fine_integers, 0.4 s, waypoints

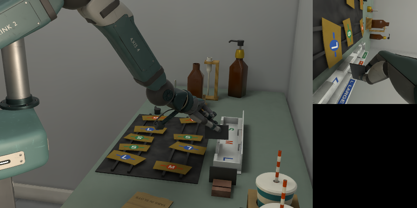R -22 715 90, 44 63 -64, -79 61 6, 0, tips 15 39 124, 16 53 126, 6 45 63. Base. Camera 850 97 526, -85 41 -33, 43 90 0
-2166,71514,8990,-9955,20994,5463,0,1521,3874,12427,1640,5280,12560,646,4487,6267,0,0,0

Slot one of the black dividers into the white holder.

-2563,76788,7262,-9725,20517,5931,88,1598,4580,12180,1738,4485,12299,646,4485,6250,0,0,0
